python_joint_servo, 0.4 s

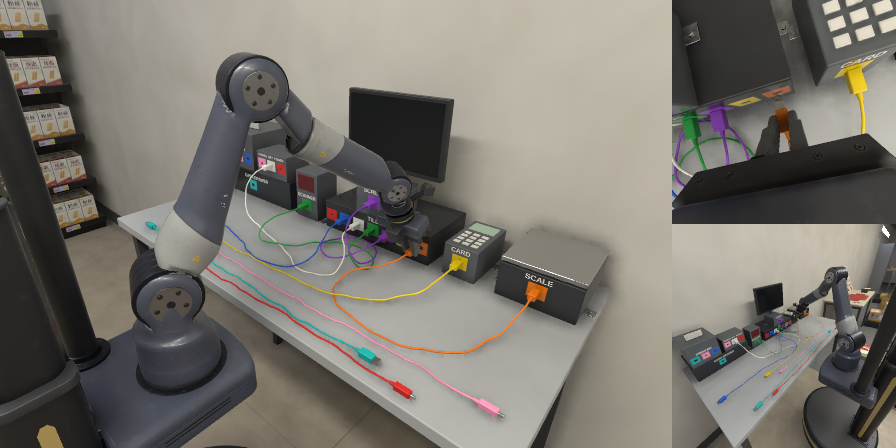R joints 22 34 88 18 34 -35, 582 -165 61, 47 0 -89, 0 -100 0, 15. Torso joints 437. Base. Camera -187 -618 551, 67 60 -44, 67 -74 0
arm.servo_j([0.377, 0.593, 1.529, 0.319, 0.588, -0.603])
arm.gripper.move(0.015)
torso.move(0.437)
base.move(0.000, 0.000, 0.000)

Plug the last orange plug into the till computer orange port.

arm.servo_j([0.367, 0.634, 1.487, 0.311, 0.587, -0.586])
arm.gripper.move(0.000)
